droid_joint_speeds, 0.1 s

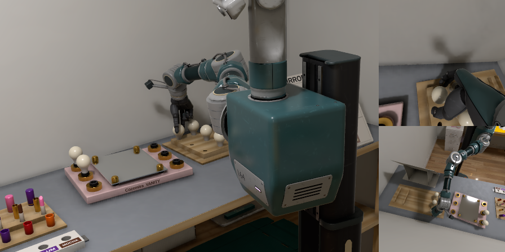R joints 80 119 -103 49 90 -62 52, -20 -836 67, 11 22 -97, -45 -86 -25, 60, tips 15 9 124, 24 85 126, 6 85 125, -10 40 66, -21 39 59. Torso joints 630. Base. Camera 510 845 677, -31 -90 -32, -94 34 -7

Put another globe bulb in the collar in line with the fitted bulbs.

[0.00, 0.00, 0.00, 0.00, 0.00, 0.00, 0.00, 0.40, 0.005, 0.032, 0.003, 0.000, -0.022, 0.000, 0.000, -0.035, -0.001, 0.000, 0.000, 0.000, 0.000, 0.000, 0.000, 0.000, 0.000, 0.000, 0.00]
